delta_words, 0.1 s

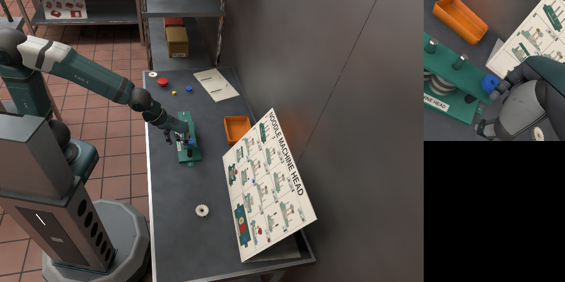R -72 776 702, 1 100 0, 100 -1 0, 23, tips 15 19 124, 15 70 125, 6 43 74. Base. Camera 883, 5 73 68, 100 -7 0

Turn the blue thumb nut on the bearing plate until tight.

R left 2 away 12 ccw 2 close 1t500500500i501500500m500500500 B500500500
